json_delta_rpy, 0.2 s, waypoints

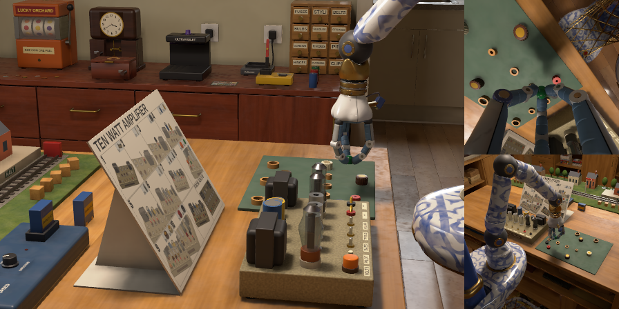R 367 -154 104, 1 -1 -100, -31 95 -1, 11, tips 0 -14 146, 12 8 146, -10 6 145. Base. Camera 341 1435 594, 17 -94 -30, -98 -18 0

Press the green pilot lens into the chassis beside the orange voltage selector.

{"arm": {"position": {"x": -13.7, "y": 50.9, "z": 6.5}, "rotation": {"roll": 0.3, "pitch": 0.5, "yaw": 0.6}, "grip": 0.00, "thumb": {"thumb_x": 0.0, "thumb_y": 18.8, "thumb_z": -10.8}, "index": {"index_x": -23.0, "index_y": -14.8, "index_z": -16.8}, "middle": {"middle_x": 20.8, "middle_y": -12.9, "middle_z": -14.9}}, "base": {"forward": -0.1, "left": -0.1, "turn_left": 0.0}}
